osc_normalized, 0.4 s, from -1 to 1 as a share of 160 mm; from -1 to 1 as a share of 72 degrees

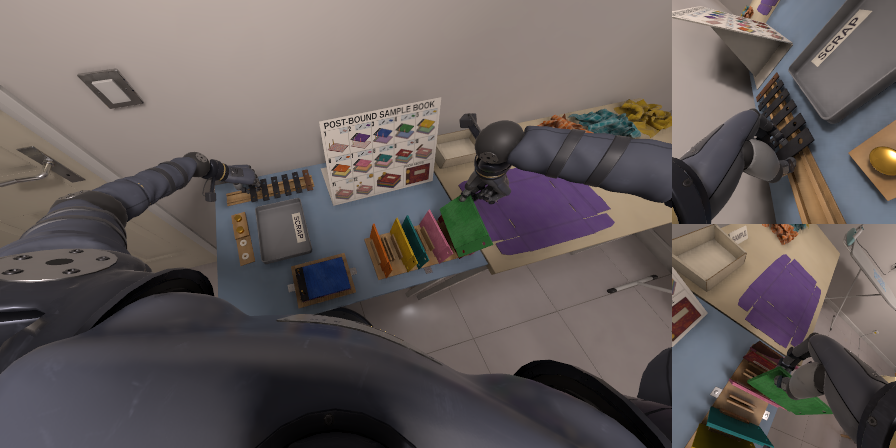R 523 -250 232, -12 17 -98, 45 -87 -20, 0, tips 15 39 124, 21 55 125, 7 54 126, -10 40 62, -21 38 54. L 529 443 32, 15 9 -98, -49 87 0, 10, tips 15 -29 124, 15 -64 126, 7 -44 70, -10 -40 62, -21 -40 56. Base. Head 13 63. Camera 113 14 739, 44 11 -89, 23 -97 0

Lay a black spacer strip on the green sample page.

[-0.247, 0.027, 0.053, 0.319, 0.051, -0.011, 1.00, 0.000, 0.000, 0.000, 0.000, 0.000, 0.000, 0.000, 0.000, 0.000, 0.000, 0.000, 0.000, 0.000, 0.000, 0.000, -0.307, -0.290, 0.142, 0.063, -0.045, -0.083, 1.00, 0.000, 0.000, 0.000, 0.000, 0.000, 0.000, 0.001, -0.001, -0.017, 0.000, -0.003, -0.009, -0.003, 0.003, -0.009, 0.000, 0.000, 0.000, 0.000, 0.000]
